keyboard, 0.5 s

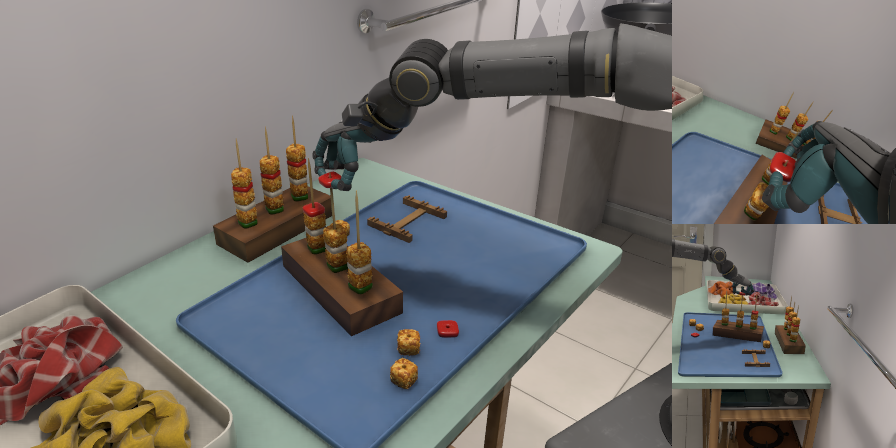R -29 393 767, -30 94 -18, -52 0 86, 13, tips 15 21 90, 14 56 91, 5 38 53. Base. Camera 578, -2 51 86, 100 5 0

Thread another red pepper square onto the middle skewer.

> d3 f39 x13 thumb 0 4 -2 index 1 -2 -1
